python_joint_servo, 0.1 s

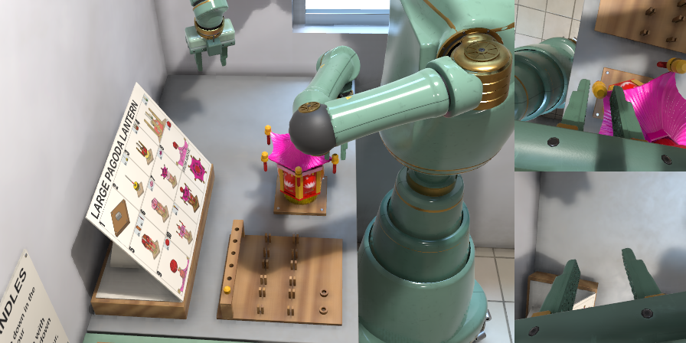R joints 98 27 -102 81 -132 111 96, 538 -198 263, 6 -26 -96, -97 -22 0, 50. L joints 87 16 -107 127 115 -115 52, 270 88 186, 4 26 -96, 99 -16 0, 25. Torso joints 421. Base. Camera 474 1182 1220, -2 -72 -70, -100 7 -5
right.servo_j([1.709, 0.466, -1.784, 1.420, -2.306, 1.931, 1.673])
right.gripper.move(0.050)
left.servo_j([1.523, 0.281, -1.873, 2.219, 2.011, -2.005, 0.907])
left.gripper.move(0.025)
torso.move(0.421)
base.move(0.000, 0.000, 0.000)

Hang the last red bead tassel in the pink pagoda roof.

right.servo_j([1.712, 0.466, -1.784, 1.422, -2.305, 1.933, 1.673])
left.servo_j([1.553, 0.285, -1.854, 2.237, 2.054, -2.015, 0.918])
torso.move(0.420)
